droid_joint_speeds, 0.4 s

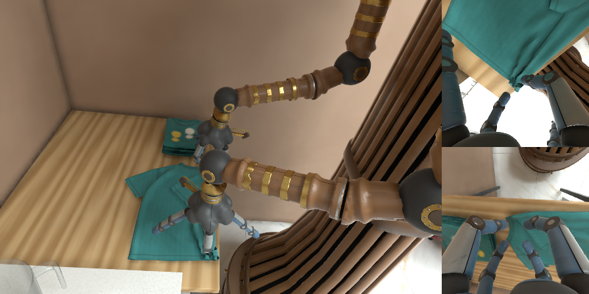R joints 8 -10 -24 88 -13 -73 -34, 467 -135 96, 14 -12 -98, 60 80 -1, 55, tips 0 -37 179, 37 0 179, 0 37 179, -37 0 179. L joints -62 -18 39 91 11 -77 120, 422 206 88, 0 0 -100, 13 -99 0, 40, tips 0 30 178, 146 0 158, 0 -30 178, -146 0 158. Torso joints 763. Camera 415 692 827, 1 -77 -63, -99 -10 12

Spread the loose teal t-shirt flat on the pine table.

[0.00, 0.00, 0.00, 0.00, 0.00, 0.00, 0.00, 0.72, 0.000, 0.000, 0.000, 0.000, 0.000, 0.000, 0.000, 0.000, 0.000, 0.000, 0.000, 0.000, 0.02, 0.01, -0.08, -0.14, -0.02, 0.14, 0.04, 0.83, 0.000, -0.008, 0.004, 0.002, 0.003, -0.001, 0.000, 0.006, 0.004, -0.001, 0.000, -0.003, 0.000]
